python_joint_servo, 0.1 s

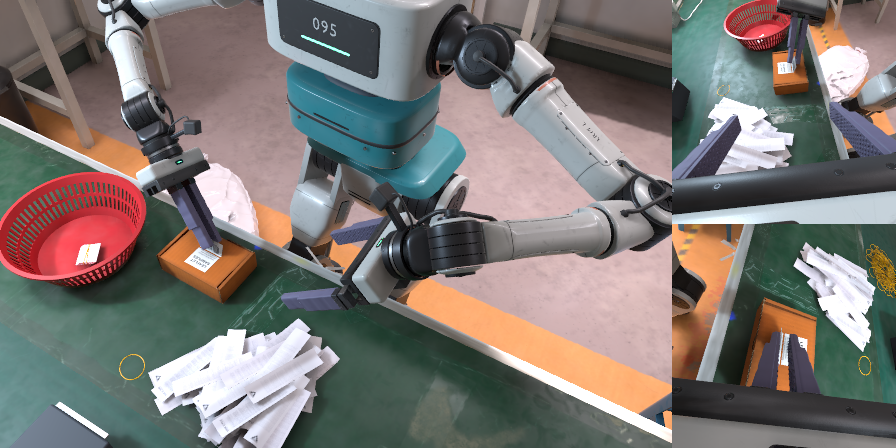R joints 49 63 -74 122 -98 40 -55, 393 -92 68, 19 68 -71, 93 10 35, 12. L joints 29 69 -26 117 -67 68 -51, 400 177 199, 10 -76 -65, -99 -13 0, 128. Torso joints 329. Base. Camera 797 526 881, -53 -41 -74, -61 79 -1
right.servo_j([0.860, 1.097, -1.298, 2.123, -1.716, 0.690, -0.966])
right.gripper.move(0.012)
left.servo_j([0.510, 1.205, -0.461, 2.046, -1.176, 1.188, -0.884])
left.gripper.move(0.128)
torso.move(0.329)
base.move(0.000, 0.000, 0.000)

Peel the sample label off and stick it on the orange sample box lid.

right.servo_j([0.897, 1.057, -1.293, 2.065, -1.609, 0.790, -0.969])
